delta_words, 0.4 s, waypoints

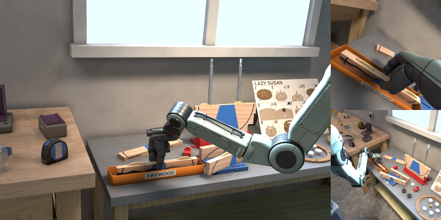R 5 589 1186, -1 100 1, -35 -1 94, 15, tips 19 37 148, 31 71 150, 8 71 150, -13 52 67. Base. Camera 638, 2 31 95, 100 -6 0

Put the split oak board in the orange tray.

R right 1 up 16 tipaway 0 open 8t500495500i500505500m500505500r500500500 B500500500
